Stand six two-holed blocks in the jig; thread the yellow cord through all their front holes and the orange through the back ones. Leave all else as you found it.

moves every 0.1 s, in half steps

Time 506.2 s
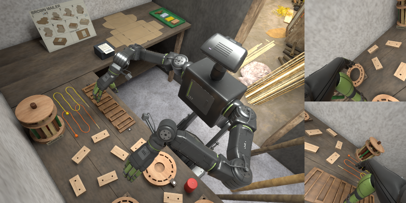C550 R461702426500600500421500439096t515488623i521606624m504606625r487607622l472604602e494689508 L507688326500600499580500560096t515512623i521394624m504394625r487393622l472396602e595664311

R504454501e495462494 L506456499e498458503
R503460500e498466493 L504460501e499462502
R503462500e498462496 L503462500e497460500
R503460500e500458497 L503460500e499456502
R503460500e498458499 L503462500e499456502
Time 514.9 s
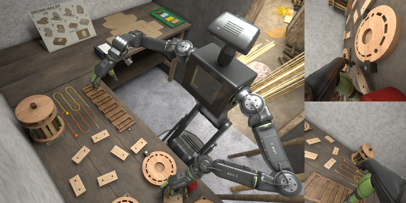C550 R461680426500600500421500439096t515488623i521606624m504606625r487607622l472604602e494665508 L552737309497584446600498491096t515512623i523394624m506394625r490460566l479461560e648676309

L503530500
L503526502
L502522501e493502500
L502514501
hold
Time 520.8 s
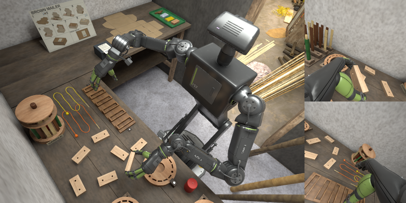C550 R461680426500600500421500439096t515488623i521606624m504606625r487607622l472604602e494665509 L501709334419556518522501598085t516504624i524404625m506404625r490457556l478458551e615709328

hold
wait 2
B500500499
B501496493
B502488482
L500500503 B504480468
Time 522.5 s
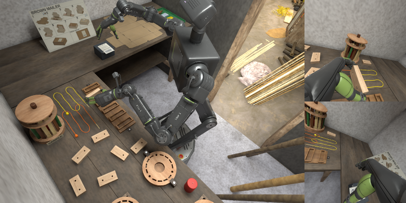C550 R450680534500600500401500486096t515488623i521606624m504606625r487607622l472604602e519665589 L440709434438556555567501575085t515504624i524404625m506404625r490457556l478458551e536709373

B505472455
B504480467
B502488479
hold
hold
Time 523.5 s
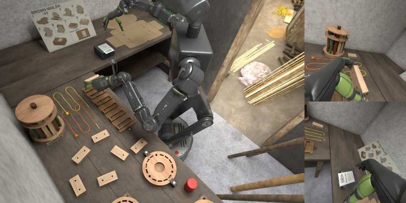C550 R455680556500600500400500496096t515488623i521606624m504606625r487607622l472604602e529665604 L434709458444556562574501567085t515504624i524404625m506404625r490457556l478458551e523709387

hold
hold
L496508509
L486516525
L475526544502498501500
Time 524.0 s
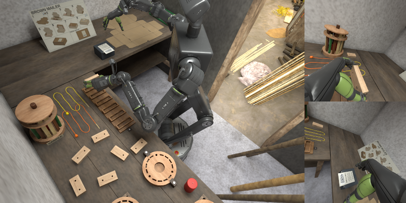C550 R455679556500600500400500496096t515488623i521606624m504606625r487607622l472604602e529665604 L433710461444556562574500567085t515504624i524404625m506404625r490457556l478458551e522710390

L469534552
L472542547500498503500e483510550
L480550533e492508537
L490556517500498500500e504512525
L496558505e511514516
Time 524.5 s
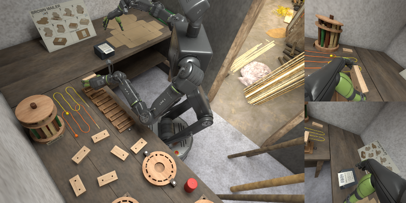C550 R455680556500600500400500496096t515488623i521606624m504606625r487607622l472604602e529665604 L426722471442555561573501568085t515504624i524404625m506404625r490457556l478458551e520714402

L500548500e511510508
L501536498t499477501e506506505
L501518498
L503508500
hold
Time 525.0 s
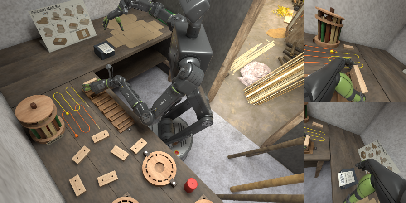C550 R455680556500600500400500496096t515488623i521606624m504606625r487607622l472604602e529665604 L426730472442555561573501568085t514504624i524404625m506404625r490457556l478458551e522716403

hold
Lt502477501m500512500
hold
L502500497
hold
hold
L502500497
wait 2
L501504498t503476502
L501508498501498498500
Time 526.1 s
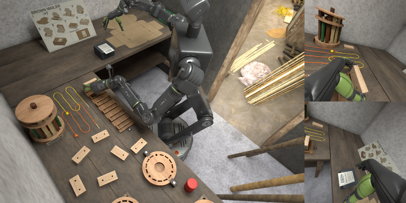C550 R455680556500600500400500496096t515488623i521606624m504606625r487607622l472604602e529665604 L426730471442555561573501568085t515504624i524405625m506404626r490457556l478458551e522716403

L503508500
L503508500
L501514498
L501520498
L501520498
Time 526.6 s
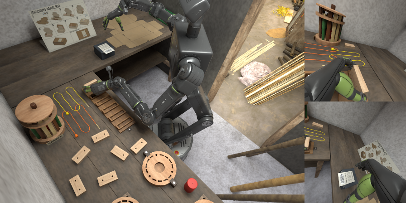C550 R455680556500600500400500496096t515488623i521606624m504606625r487607622l472604602e529665604 L426734472442555560572500569085t516504624i524405625m506404626r490457556l478458551e523717404

L501518498
L501512498t500476501i499514501m500511500
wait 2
Lt500488501i499507501m500506500
Lt501500500i500501500m500501500
Lt501502500i500498500m500498500
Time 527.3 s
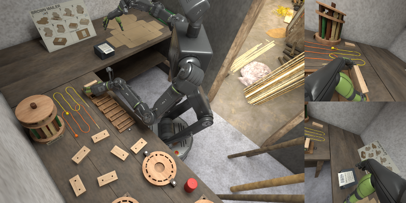C550 R455680556500600500400500496096t515488623i521606624m504606625r487607622l472604602e529665604 L425736472442555560572500569088t516506624i524404625m506404626r490457556l478458551e524717405

Lt501504500i500496500m500496500
Lt500506499i500492500m500490500r500501502l500501501
Li499494500r500503503l501503503
Lt499503499i499495499r500501505l501502505
Lt499501500r500501503
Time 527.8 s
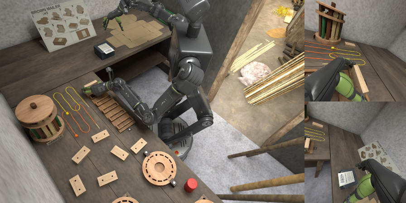C550 R455680556500600500400500496096t515488623i521606624m504606625r487607622l472604602e529665604 L426736472442555560572500569096t516513623i524395624m506394626r490459560l479461555e524717405

Lr500499505
Lr500501505l500499503
Ll500500504
Lr500500502l500500502
L502494497r500500501l500500501
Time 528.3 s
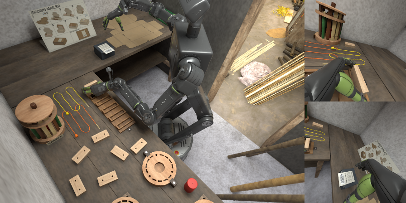C550 R455680556500600500400500496096t515488623i521606624m504606625r487607622l472604602e529665604 L426736472442555560572500569096t515513623i523394624m506394626r490459565l479461559e524717405

L506480495l500500501
L508458489e488486483
L509440482e485480474
L511440468493504500500
L510454453483512500500
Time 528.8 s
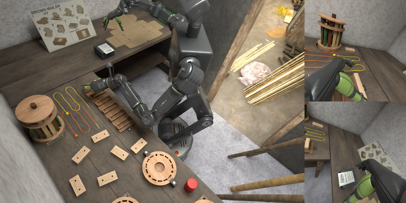C550 R455680556500600500400500496096t515488623i521606624m504606625r487607622l472604602e529665604 L428723466444558559574503567096t515513623i523394624m506394626r490460566l478461560e522714399

L507468433476520502500
L507478418472522504500e504450408
L509484412472522504500e509444407
L507490413472522504500e515440414
L508492416472522504500
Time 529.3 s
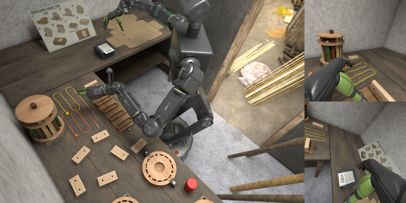C550 R455679556500600500400500496096t515488623i521606624m504606625r487607622l472604602e529665604 L430718444454571553585520548096t515513623i523394624m506393626r490460566l478461560e524701376

L507492418472522504500
L507494418473522502500
L507494418470520503500
L507494418470520503500
L507494418472522504500
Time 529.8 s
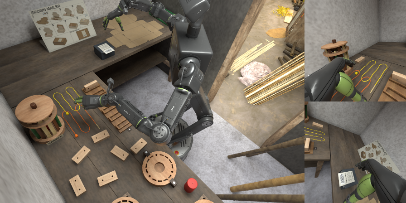C550 R455680556500600500400500496096t515488623i521606624m504606625r487607622l472604602e529665604 L432717421462583540592532523096t515513623i523394624m506393626r490460566l478461560e531685360

L507494418472522504500
L507496418470520503500
L507496418470520503500
L508498419470522503500
L508502419470522503500
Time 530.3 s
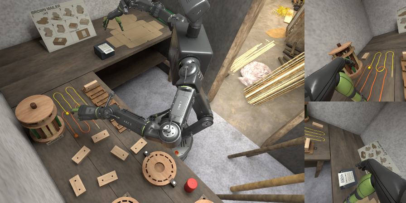C550 R455679556500600500400500496096t515488623i521606624m504606625r487607622l472604602e529665604 L434716398467591523593536494096t515513623i523394624m506393626r490460566l478461560e539670351

L507504418472522504500e516452485
L507504420472520504500
L508504419470520503500
L508508419470522503500
L507506418470522503500
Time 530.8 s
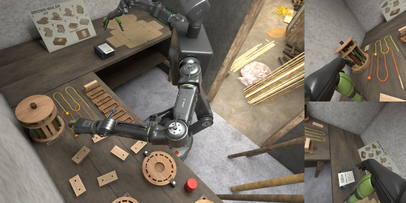C550 R455679555500600500400500496096t515488623i521606624m504606625r487607622l472604602e529665604 L436717375467594505589532467096t515513623i523394624m506393626r490460566l478461560e544661348

L509506422470522503500
L510506420469522504500
L510506420469522504500
L509508422470522503500
L507508420470522503500
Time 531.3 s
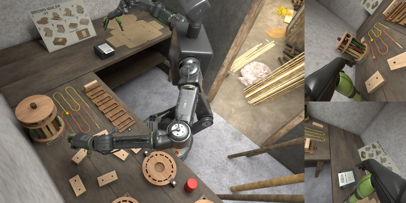C550 R455679555500600500400500496096t515488623i521606624m504606625r487607622l472604602e529665604 L438719352464593487578522442096t515513623i523394624m506393626r490460566l478461560e546662347

L508508419469522502500
L509508417468522503500
L510512413469520504500e485506504
L508516416472520504500e480506507
L508522429472520504500
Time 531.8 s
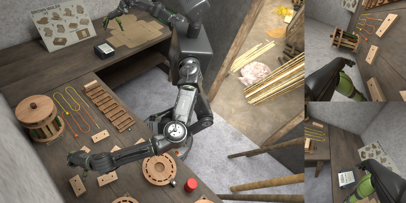C550 R455679555500600500400500496096t515488623i521606624m504606625r487607622l472604602e529665604 L441721329458586470564505424096t515513623i523394624m506393626r490460566l478461560e543664348

L508534443477516500500
L506548455
L504552468
L503542482
L502524491
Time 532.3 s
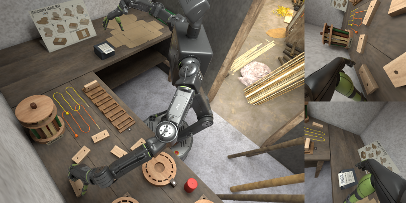C550 R455679555500600500400500496096t515488623i521606624m504606625r487607622l472604602e529665604 L442733319456584467560500420096t515513623i523394624m506393626r490460566l478461560e536671352

hold
L502500501499500502500
hold
hold
L503514502
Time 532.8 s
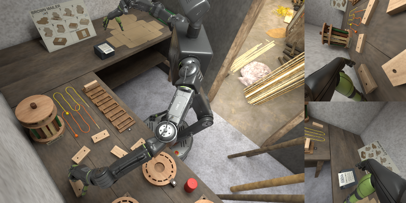C550 R455679555500600500400500496096t515488623i521606624m504606625r487607622l472604602e529665604 L442733319456583466560500420096t515513623i523394624m506393626r490460566l478461560e535672353

L502526504498502499500
L502532504
L502532501
L502532501
L503526502500500500500
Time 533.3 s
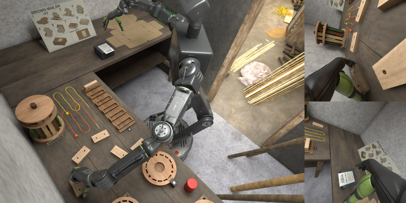C550 R455679555500600500400500496096t515488623i521606624m504606625r487607622l472604602e529665604 L442742319456583467559499419096t515513623i523394624m506393626r490460566l478461560e532676356

L503514502
hold
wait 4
L500500503
hold
L500500503
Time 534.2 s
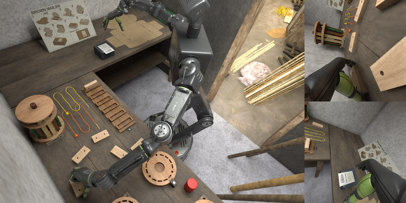C550 R455679555500600500400500496096t515488623i521606624m504606625r487607622l472604602e529665604 L442743320456583467559499419096t515513623i523394624m506393626r490460566l478461560e531677356

hold
hold
Lt500495502i500505502m500505500
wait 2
Li500501500m500504500
Li500499500m500504500
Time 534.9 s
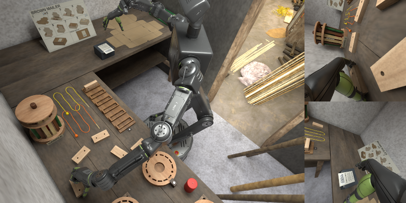C550 R455679555500600500400500496096t515488623i521606624m504606625r487607622l472604602e529665604 L441742320456583467559499419096t515509624i523398625m506399626r490460566l478461560e531677356

Lm500504500
Lm500504500
Lm500505500
Lt500495501i500503501m500501500
Lt500485503i500507502m500505500r500500498l501500498
Lt500477503i500511503m500509500r500500497
Lt500477503i500511503m500511500l501500497
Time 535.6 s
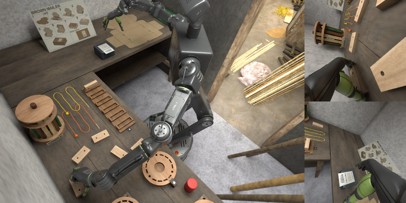C550 R455679555500600500400500496096t515488623i521606624m504606625r487607622l472604602e529665604 L442742320456583467559499419090t515505625i524398626m506403625r490460564l479461558e531677356

L502498501i499512503r500500497
L502484501t501478502r500500497l501500497
L502468501i499511502r500500497
L502450507r500500497l500500498
L502442517503498500500r500500497l500500498e528460476
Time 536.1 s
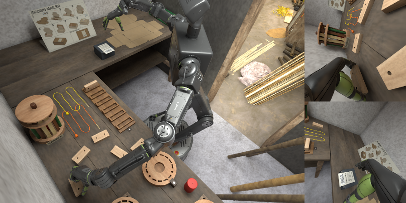C550 R455679555500600500400500496096t515488623i521606624m504606625r487607622l472604602e529665604 L441736320456583466559499420090t514507624i523399626m506405626r491460560l479461554e535674353

L503448530513492500500
L501460546524484498500t502476503i500509502m500507500r499499498l500499498
L500468567530480497500
L500472580530480497500
L501476583530478497500r500499499l500499499
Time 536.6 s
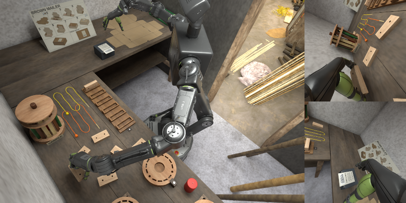C550 R455679555500600500400500496096t515488623i521606624m504606625r487607622l472604602e529665604 L441725335462590478570513430090t515507624i524400626m507405626r490459557l479460552e543666348

L500478580530478497500
L501482578530478497500
L503482577531478498500i499508502r500498499l500499499
L503482577531480498500
L503482577530480497500
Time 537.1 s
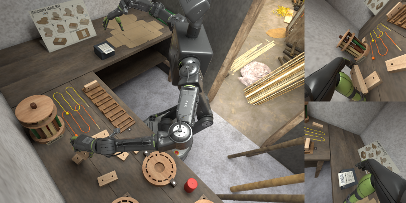C550 R455679555500600500400500496096t515488623i521606624m504606625r487607622l472604602e529665604 L441720357466594496583528452089t515506625i523400626m507405626r490457556l478458551e548662347

L500482577531478496500t502476503m499509499e500480497
L500482577532478497500
L502486574530480497500
L505492571528480496500
L503492572528480496500
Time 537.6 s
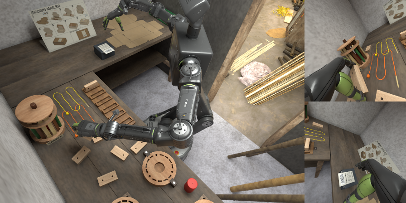C550 R455679555500600500400500496096t515488623i521606624m504606625r487607622l472604602e529666604 L440716377468594515591535478089t516506625i523399626m506404626r490457556l478458551e548659346

L502494574528480496500e492516504
L502498574530480497500t500477503i500510502m500510500
L503502577531478496500
L503502577531478496500
L504504578530478497500i500509502m500508500
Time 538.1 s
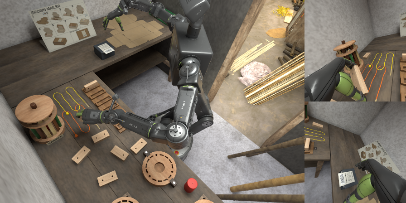C550 R455679555500600500400500496096t515488623i521606624m504606625r487607622l472604602e529666604 L440715398466588533594534506090t515508624i523400626m506405626r490457556l478458551e545666348

L504504578530478497500
L501504578530478497500
L501504578530478497500
L503504577530478497500
L504504578531478496500e468552536
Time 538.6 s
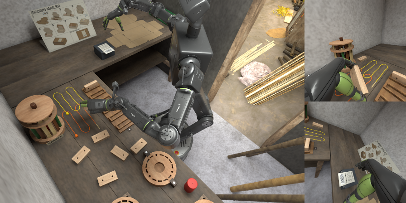C550 R455680556500600500400500496096t515488623i521606624m504606625r487607622l472604602e529666604 L439716420459577548590527534090t515508624i524400626m506405626r490457556l478458551e538681354

L503504580531478496500
L503506580530478497500
L503506582530478497500
L503508582528478496500e469564569
L505514581528478496500e472562574
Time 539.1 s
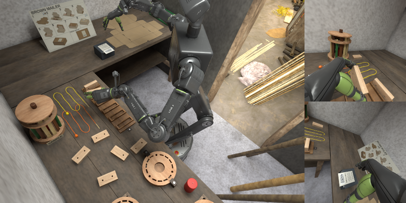C550 R455680556500600500400500496096t515488623i521606624m504606625r487607622l472604602e529665604 L439716443449563558581511558090t514508624i524400626m506405626r490457556l478458551e530699369

L503522570524482498500e483556570
L504528555518486499500e491546558
L503536540511492498500e496534545
L503548530e502526534
L502548521t502475503i499508502e504520525
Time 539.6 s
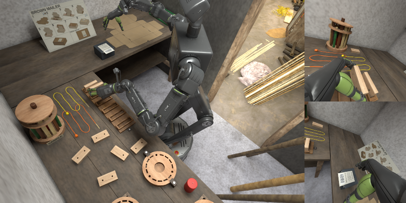C550 R455680556500600500400500496096t515488623i521606624m504606625r487607622l472604602e529665604 L439725458443556561574501568090t514508624i524400626m506405626r490457556l478458551e528711384

L501538516502500501500e504514518
L502526507
L503510502
hold
hold
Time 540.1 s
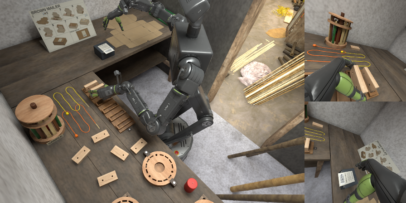C550 R455680556500600500400500496096t515488623i521606624m504606625r487607622l472604602e529665604 L439730460443555561574501568089t515505625i523399626m506404626r490457556l478458551e529713387

hold
hold
L501502496
L502502494
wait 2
L502502497t500477502m501510499
